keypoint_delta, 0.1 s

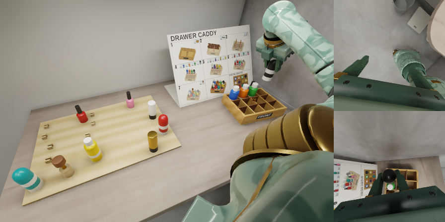R 415 281 575, 43 87 25, 50 0 -87, 33. L -398 288 -173, -1 100 0, 75 1 66, 110. Base. Head -52 42. Camera 1285, 0 67 74, 100 0 0

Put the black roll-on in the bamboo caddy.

R499502499506499492497499509 L500500500 B500500500
